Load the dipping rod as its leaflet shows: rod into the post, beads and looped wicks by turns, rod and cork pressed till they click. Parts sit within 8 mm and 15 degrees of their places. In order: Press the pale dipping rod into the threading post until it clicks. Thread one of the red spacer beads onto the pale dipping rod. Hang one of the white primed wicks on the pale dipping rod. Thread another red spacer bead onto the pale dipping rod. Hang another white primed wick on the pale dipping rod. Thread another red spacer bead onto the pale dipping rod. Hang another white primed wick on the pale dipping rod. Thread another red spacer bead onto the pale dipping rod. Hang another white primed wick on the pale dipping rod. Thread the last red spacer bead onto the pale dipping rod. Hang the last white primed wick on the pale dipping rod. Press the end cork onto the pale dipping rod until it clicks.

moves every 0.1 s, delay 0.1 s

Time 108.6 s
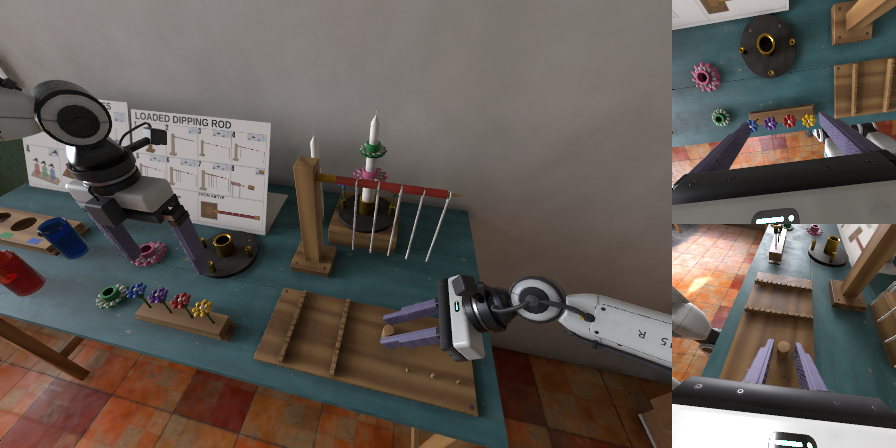C543 R525636312431571515522501597038e620562250 L425601326500600500598500479128e379510271

hold
R500500500501500500462
R500500500
hold
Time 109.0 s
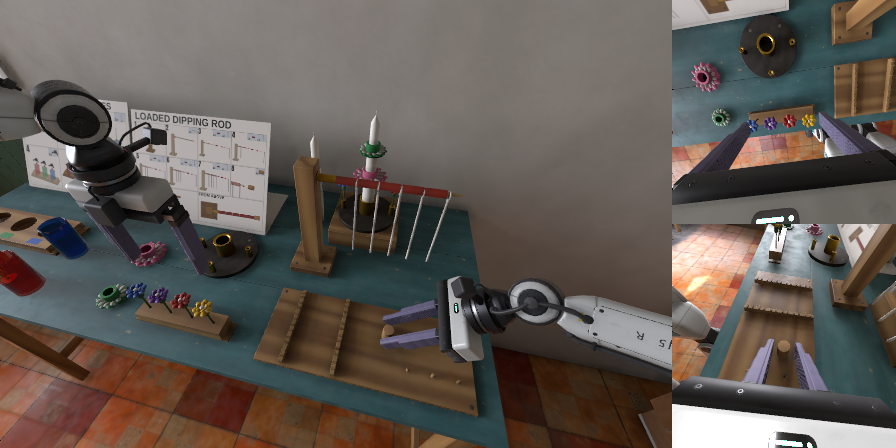C543 R525637311431570516522500597038e620562250 L425601326500600500598500479128e379510271

hold
hold
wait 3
R500488500
R500476500498501500500
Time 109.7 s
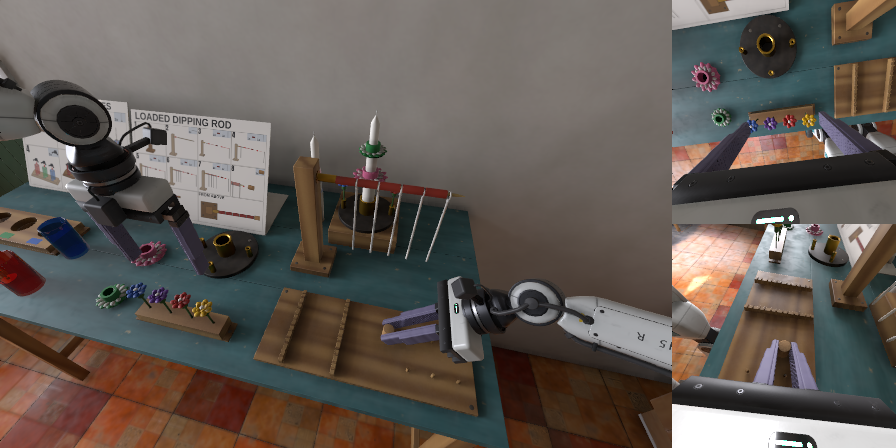C543 R525637312431570516522500597021e620562250 L425601326500600500598500479128e379510271

R502465501493506501500
R505459503486514503500
R510461505477524506500
R515466507469532508500e506476497
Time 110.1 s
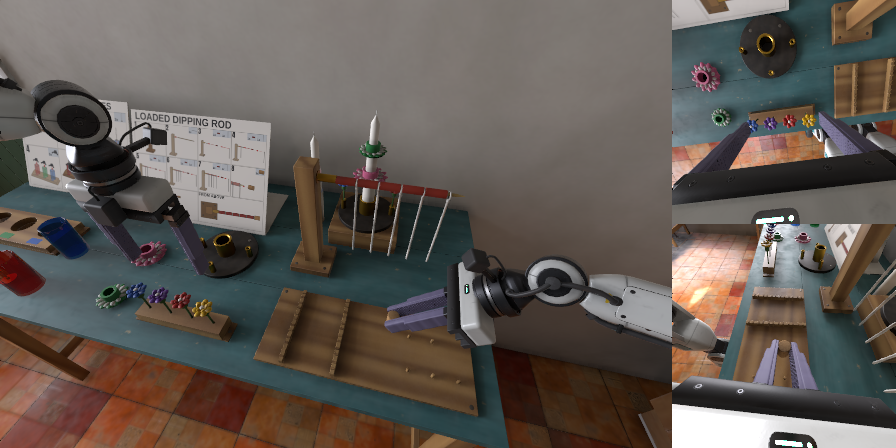C543 R526622312431571516533510594021e623554249 L425601326500600500598500479128e379510271

R519471511465535509500
R524476513464536508500
R526479514464536508500
R527481515464537508500
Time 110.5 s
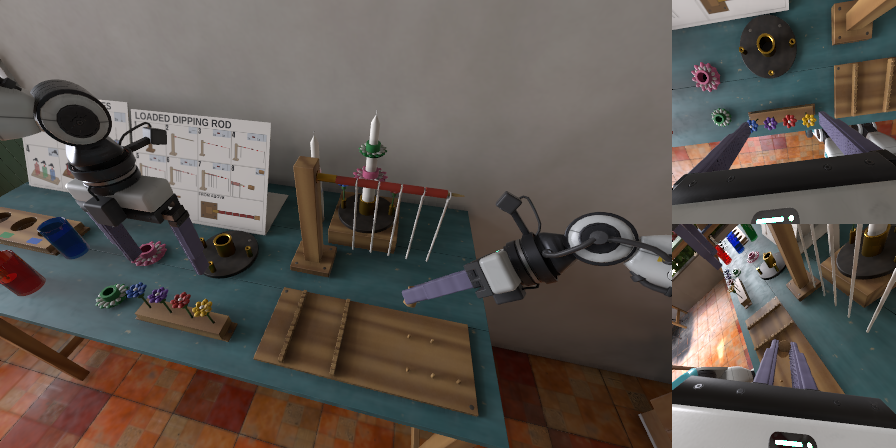C543 R534609317431571516568555549021e625545247 L425601326500600500598500479128e379510271

R528482515464537508500
R528482515465537508500
R527481515465536508500
R527481515464536508500
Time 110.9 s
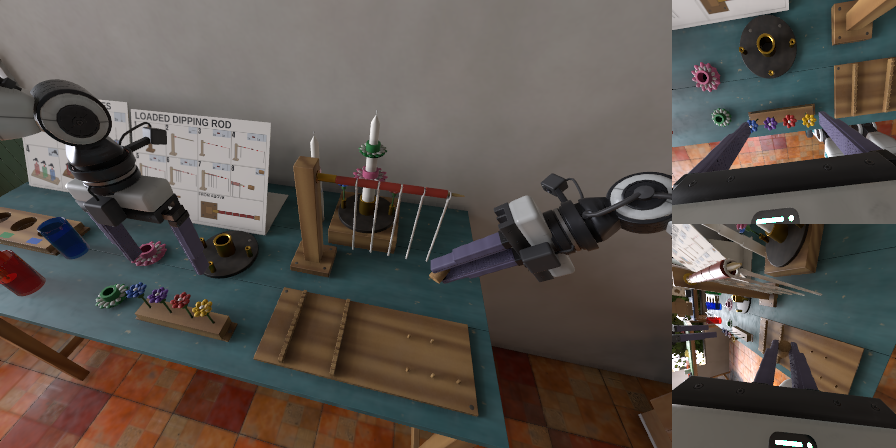C543 R547601323431571516566570473021e626539246 L425601326500600500598500479128e379510271

R527482515464536508500e497483503
R528482515465537508500e496482505
R528481515465537508500
R528481516466535508500
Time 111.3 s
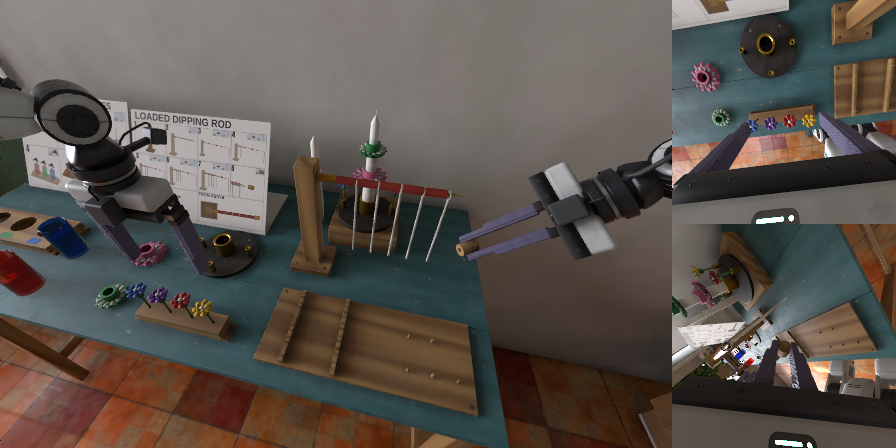C543 R559592330431571516525544414021e625532248 L425601326500600500598500479128e379510271

R528479518472528506500
R527478520479521504500
R516481519489511502500
R504486517497503501500
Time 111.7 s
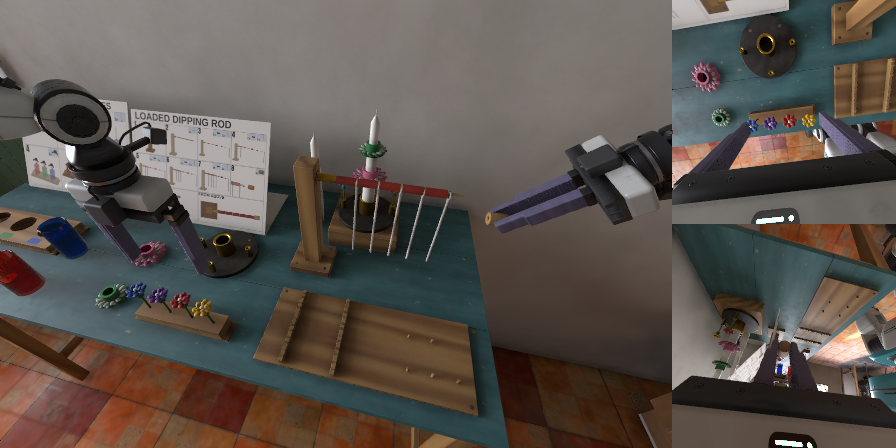C543 R571583338431571516481503402021e621527252 L425601326500600500598500479128e379510271

R497493511
R495497506
R496499503
hold
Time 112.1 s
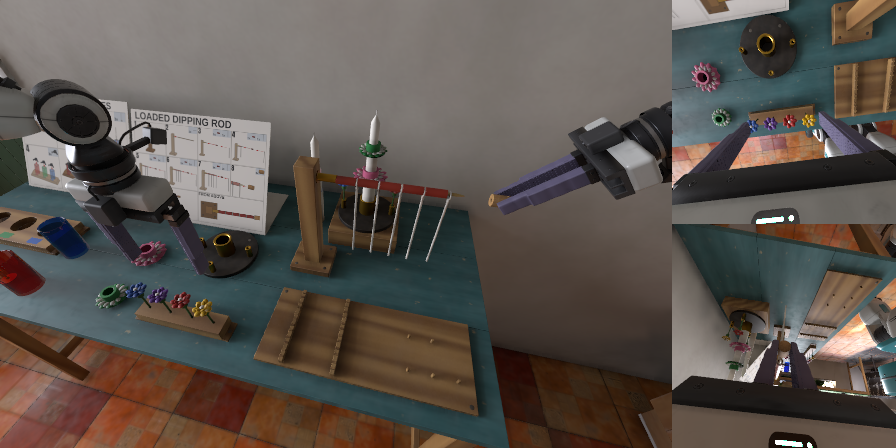C543 R571579343431571515478500402021e617526257 L425601326500600500598500479128e379510271

hold
hold
R494500501
R488499502
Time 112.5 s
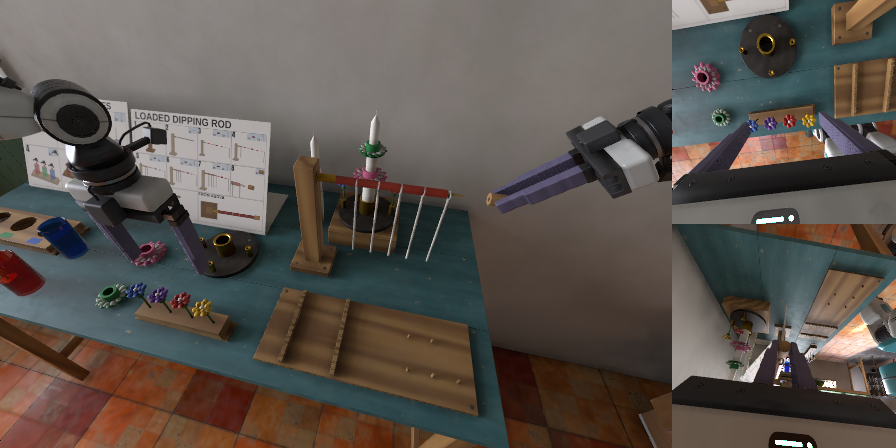C543 R571579343431571516478500402021e617526258 L425601326500600500598500479128e379510271

R484499503500500499500
R484499504
R485500504
R486500503
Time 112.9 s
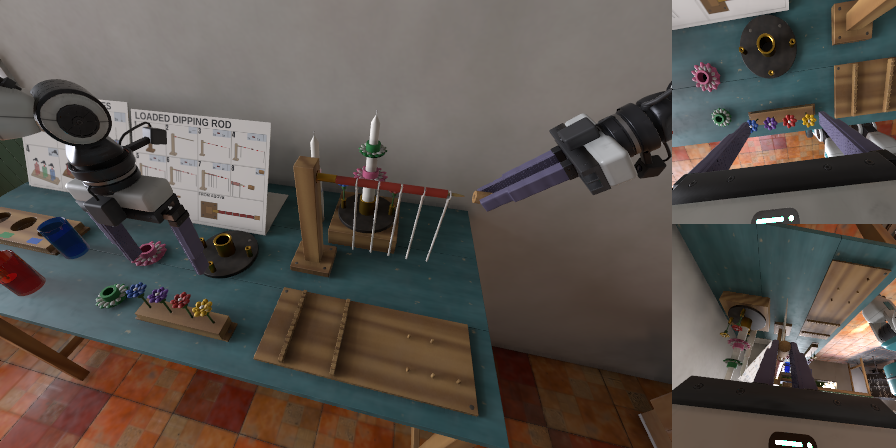C543 R565578344432571516478500402021e616526259 L425601326500600500598500479128e379510271

R488501502
R490500503
R490500503
R491500502
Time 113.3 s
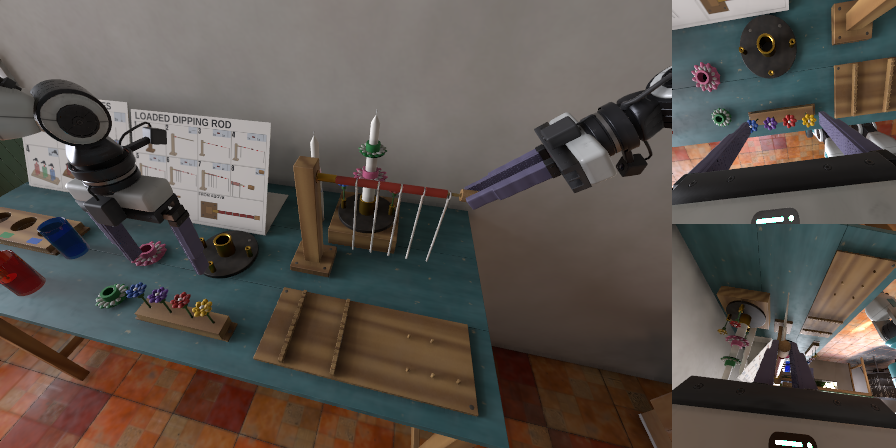C543 R559578346431571516478500402021e614525261 L425601326500600500598500479128e379510271

R492500502
R492500502
R493500502
R493500502
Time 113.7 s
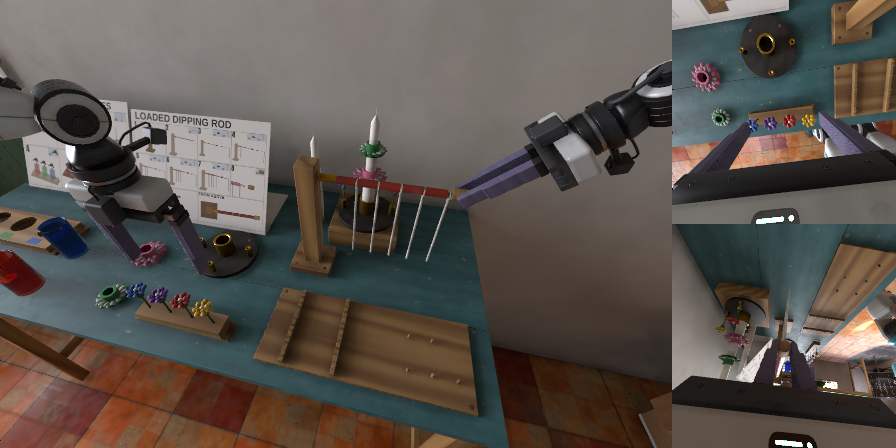C543 R555579347432571516478500402021e613525262 L425601326500600500598500479128e379510271

R492500502
R490499502
R488499502
hold
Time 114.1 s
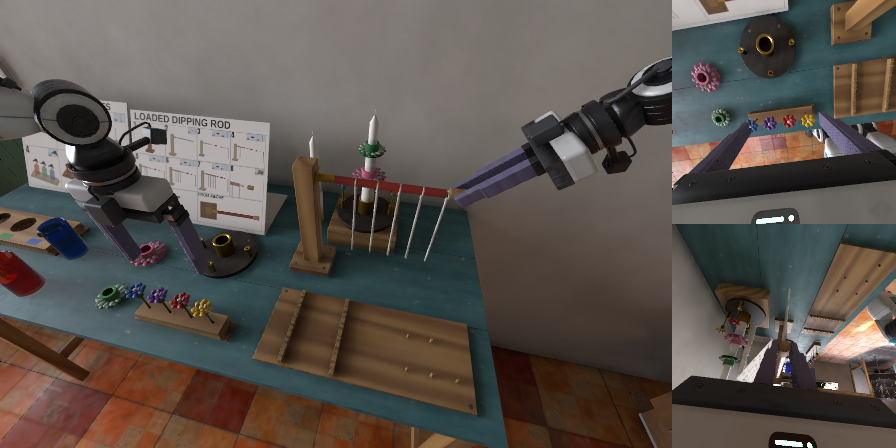C543 R555579347432572516478500403021e612525263 L424600327500600500598500479128e379510271

R488500503
hold
hold
R493499501
R497499500
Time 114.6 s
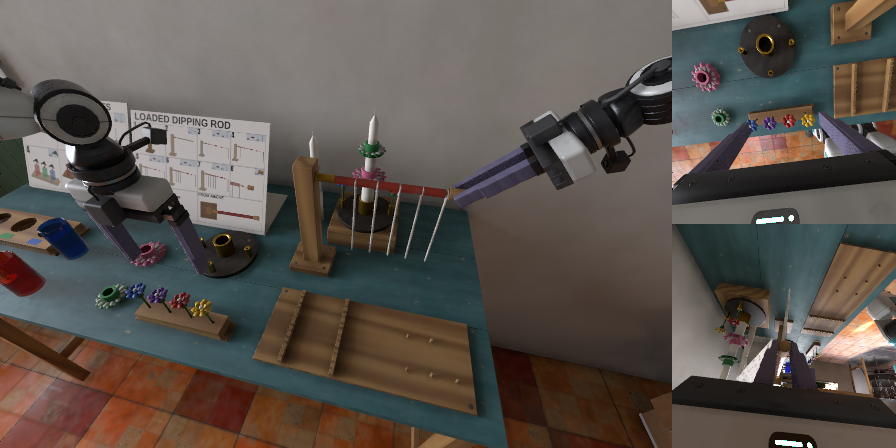C543 R554579347432572515478500403021e612525263 L424600327500600500598500479128e378510272

R500500500
R502500500
R502500500
R503500500500501500500 L501500500
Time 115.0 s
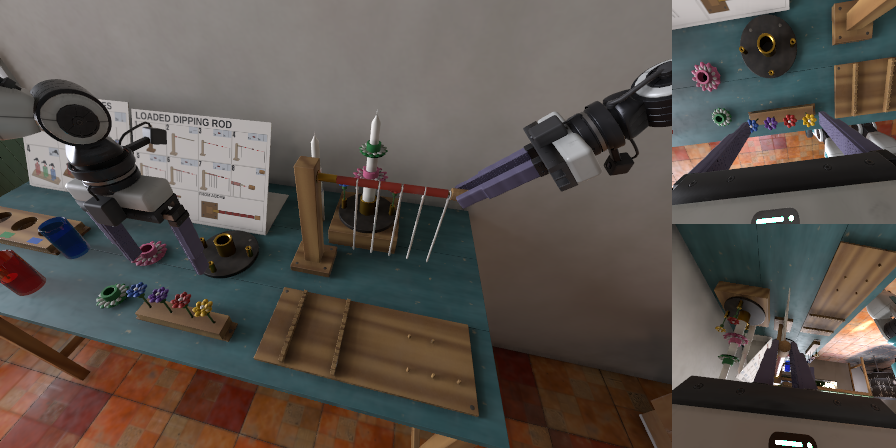C543 R555579346431571515478500402021e613525262 L425601326500600500598500479128e379510271

hold
hold
R502500500
R500500501500500500523 L499500500
hold
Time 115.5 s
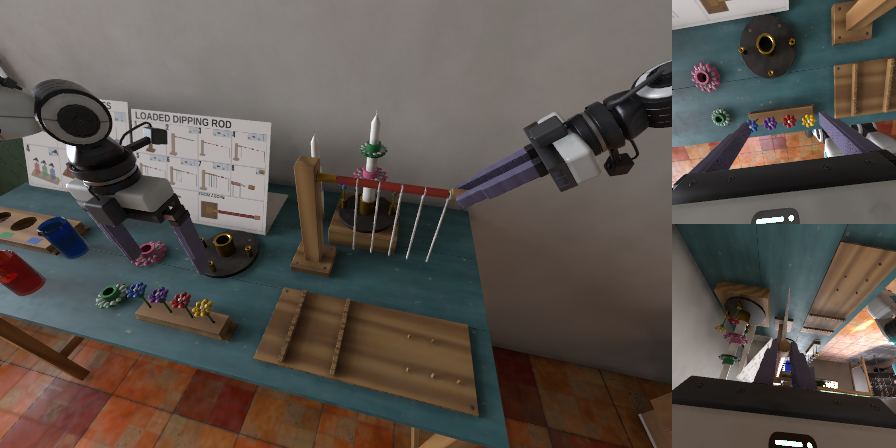C543 R555579346431571516478500403021e613525262 L425601326500600500598500479128e379510271

L500500500
hold
R501499499
R507494498
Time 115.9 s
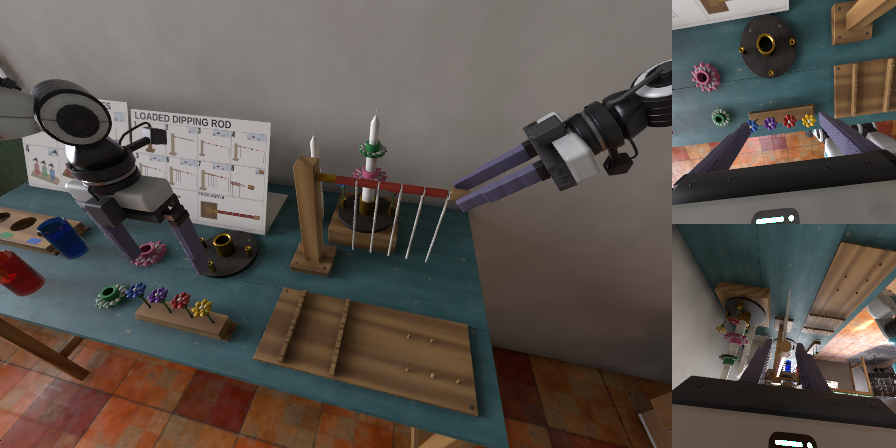C543 R555578347431571516478500403044e613525262 L425601326500600500598500479128e379510271

R514489495
R520484489
R524482482e513489482
R523483472
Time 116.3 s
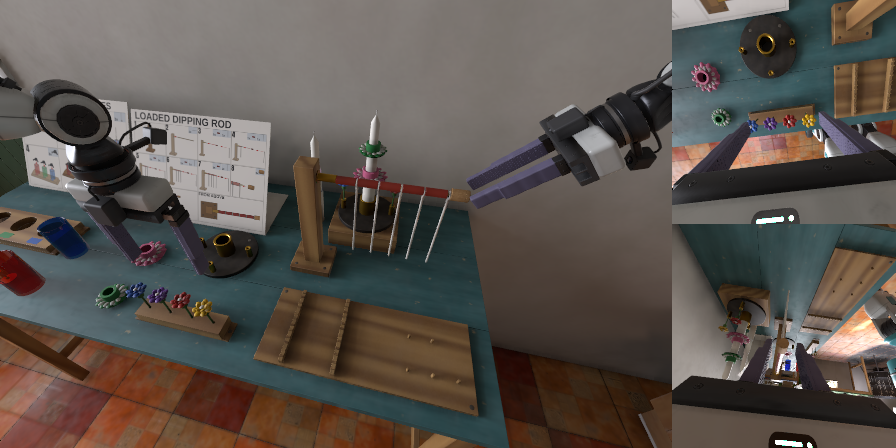C543 R561574344431571516478500403044e616524259 L425601326500600500598500479128e379510271

R519487465
R514492464
R510495468
R506497476
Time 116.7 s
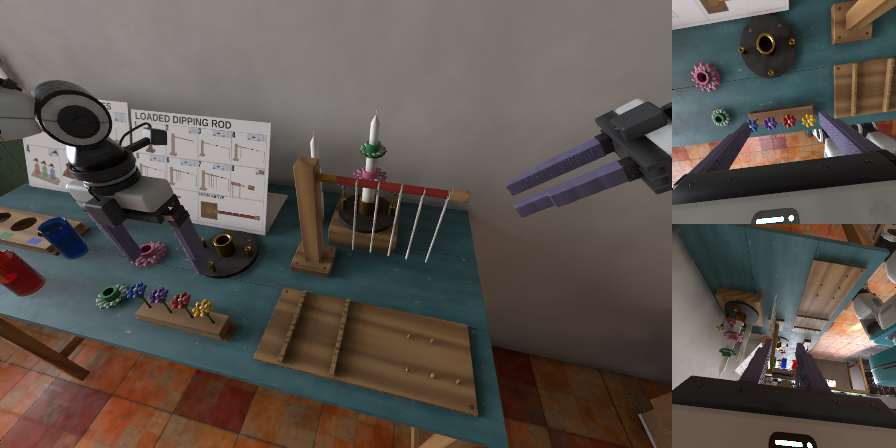C543 R569569332431571516477501403044e624521245 L425601326500600500598500479128e379510271

R504498483
R502499491
hold
hold
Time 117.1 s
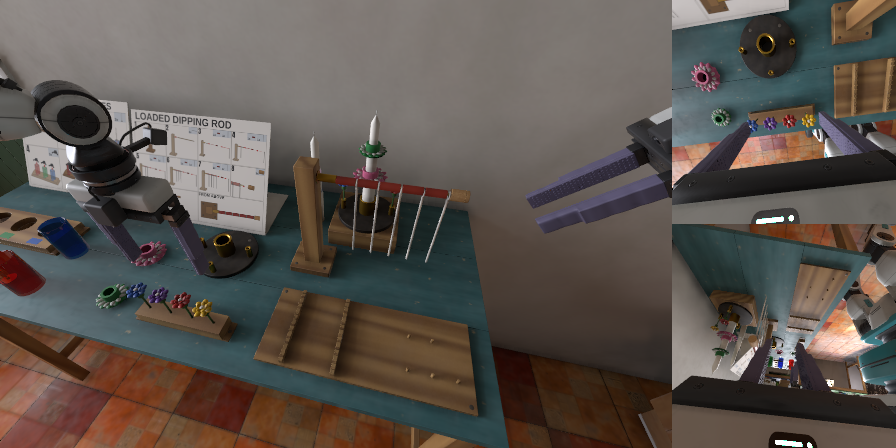C543 R571567323431571516477500403044e628521237 L425601326500600500598500479128e379510271

hold
hold
hold
hold
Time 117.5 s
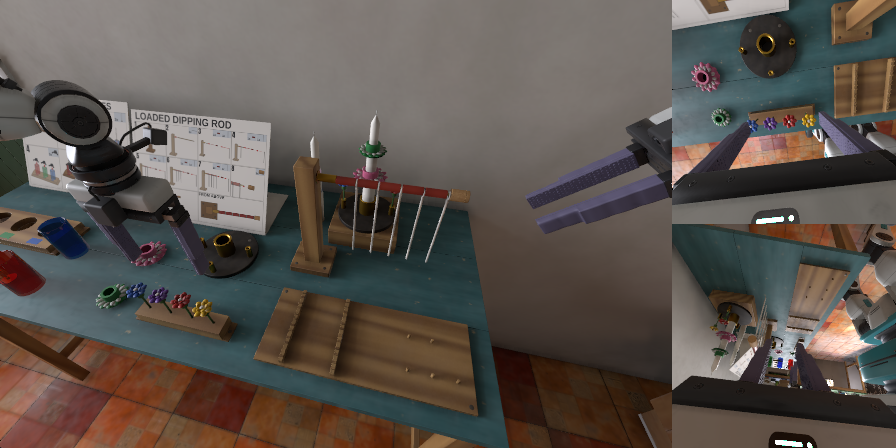C543 R571567323431571516478500403044e628521237 L425601326500600500598500479128e379510271

hold
hold
hold
hold
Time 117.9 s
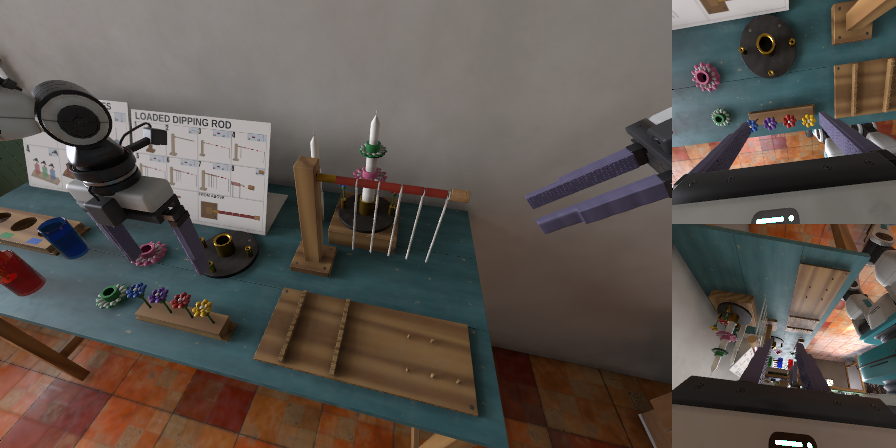C543 R571567323431571516478500403044e628521238 L425601326500600500598500479128e379510271

hold
hold
hold
hold
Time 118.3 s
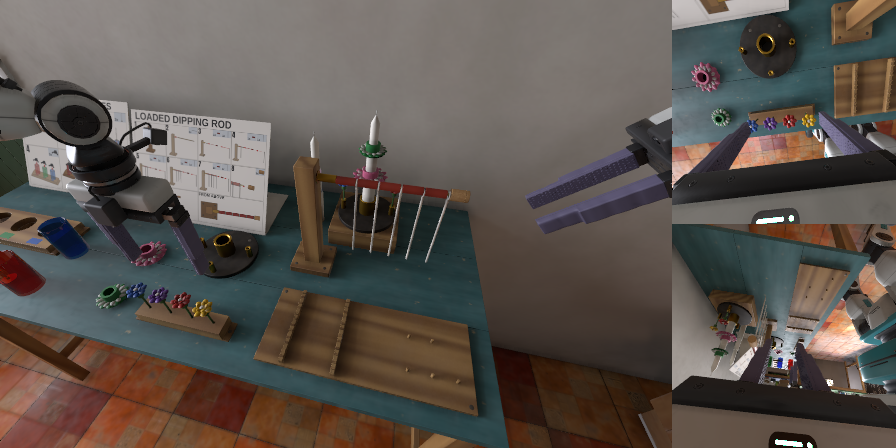C543 R571567323431571516478500403044e628521238 L425601326500600500598500479128e379510271

done
